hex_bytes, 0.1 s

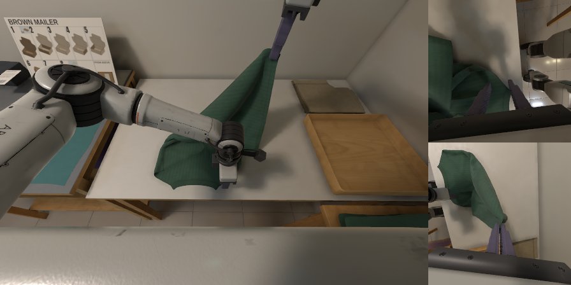R 173 226 461, -1 98 18, 27 -17 95, 4. L 39 556 213, 0 100 0, 0 0 -100, 49. Base. Head 0 56. Camera 1361, 0 83 56, 100 0 0

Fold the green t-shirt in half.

800800800800800800FFF80B8018168008008009D8800800800800800
